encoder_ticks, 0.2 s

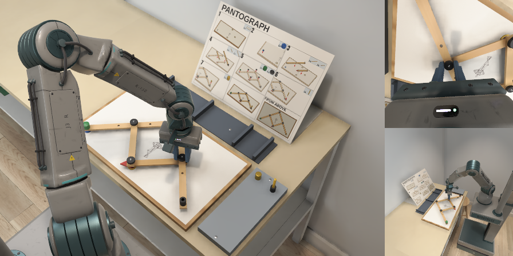R joints -59 42 -59 127 56 44 115, 448 77 853, 0 0 -100, -45 89 0, 23. Torso joints 497. Camera -96 -452 1853, 49 44 -76, 65 -76 -2
1379,2528,1382,3489,2684,2543,3353,23,497

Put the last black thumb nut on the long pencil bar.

1357,2557,1347,3490,2719,2571,3535,13,497
